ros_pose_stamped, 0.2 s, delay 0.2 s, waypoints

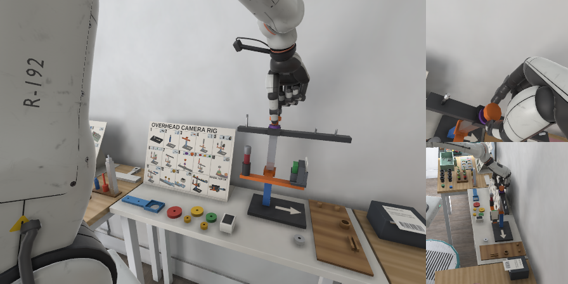R 688 36 368, 0 0 -100, 99 10 0, 17, tips 17 40 177, 26 91 178, 10 63 99, -14 58 89, -31 58 80. Camera 74 -211 481, 72 62 -31, 65 -76 1
pose: {position: {x: 0.6881, y: 0.0357, z: 0.3678}, orientation: {x: 0.670, y: 0.742, z: -0.001, w: 0.001}}
gripper: {position: 0.0166}
thumb: {thumb_x: 0.0174, thumb_y: 0.0395, thumb_z: 0.1772}
index: {index_x: 0.0258, index_y: 0.0914, index_z: 0.1783}
middle: {middle_x: 0.0096, middle_y: 0.0634, middle_z: 0.0987}
ring: {ring_x: -0.0139, ring_y: 0.0577, ring_z: 0.0886}
little: {little_x: -0.0308, little_y: 0.0578, little_z: 0.0796}

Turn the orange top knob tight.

pose: {position: {x: 0.6875, y: 0.0356, z: 0.3685}, orientation: {x: 0.674, y: 0.739, z: 0.000, w: 0.001}}
gripper: {position: 0.0238}
thumb: {thumb_x: 0.0203, thumb_y: 0.0347, thumb_z: 0.1762}
index: {index_x: 0.0230, index_y: 0.0973, index_z: 0.1782}
middle: {middle_x: 0.0096, middle_y: 0.0633, middle_z: 0.0988}
ring: {ring_x: -0.0140, ring_y: 0.0576, ring_z: 0.0886}
little: {little_x: -0.0301, little_y: 0.0578, little_z: 0.0788}
